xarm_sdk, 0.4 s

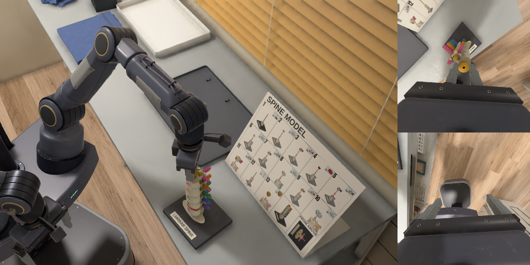R 370 -152 1042, 0 0 -100, 0 -100 0, 110. L 547 198 1046, 1 0 -100, 33 -95 0, 26. Base. Camera 918 -346 1981, -35 55 -76, 85 53 -1
right.set_servo_cartesian([369.5, -151.8, 1042.5, 179.9, 0.1, 0.0])
right.set_gripper_position(850)
left.set_servo_cartesian([547.2, 197.9, 1046.5, 180.0, -0.4, 19.1])
left.set_gripper_position(204)
base.move(0.0, 0.0, 0.0)

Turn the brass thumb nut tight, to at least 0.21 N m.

right.set_servo_cartesian([369.5, -151.6, 1042.4, 180.0, 0.1, 0.0])
left.set_servo_cartesian([548.0, 198.5, 1044.0, 180.0, -0.3, 19.6])
left.set_gripper_position(295)
